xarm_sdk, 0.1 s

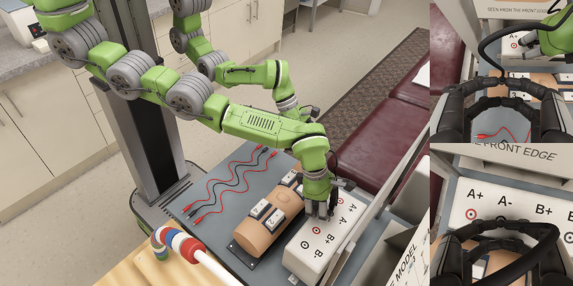R 740 40 849, 30 9 -95, 25 -97 -2, 6, tips 20 -11 130, 18 11 130, -18 6 129, -18 -6 129. L 614 141 922, 56 -1 -83, -1 -100 0, 7, tips 18 12 130, 18 -11 130, -18 -6 129, -18 6 129. Base. Camera 870 -447 1566, -54 47 -70, 71 70 -7
right.set_servo_cartesian([739.8, 39.9, 848.8, -179.0, -18.0, 14.2])
right.set_gripper_position(43)
right.move_thumb(19.5, -11.4, 129.7)
right.move_index(18.4, 11.1, 129.7)
right.move_middle(-18.4, 5.8, 129.3)
right.move_ring(-18.4, -5.9, 129.4)
left.set_servo_cartesian([614.4, 141.2, 921.7, 179.7, -34.3, -0.2])
left.set_gripper_position(46)
left.move_thumb(18.1, 11.8, 130.2)
left.move_index(18.4, -11.1, 130.3)
left.move_middle(-18.4, -6.0, 129.3)
left.move_ring(-18.4, 5.9, 129.2)
base.move(0.0, 0.0, 0.0)

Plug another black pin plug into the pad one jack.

right.set_servo_cartesian([736.4, 37.7, 842.6, -179.1, -17.0, 14.2])
right.set_gripper_position(0)
right.move_thumb(18.9, 4.4, 119.9)
right.move_index(17.4, -13.1, 112.8)
right.move_middle(-18.4, -15.2, 113.3)
right.move_ring(-18.4, 15.1, 113.4)
left.set_servo_cartesian([615.4, 141.3, 920.9, 179.7, -34.3, -0.2])
left.set_gripper_position(0)
left.move_thumb(18.0, 8.2, 128.1)
left.move_index(18.4, -4.1, 126.2)
left.move_middle(-18.4, -1.9, 127.0)
left.move_ring(-18.4, 1.9, 127.0)
base.move(-0.1, 0.2, 0.0)
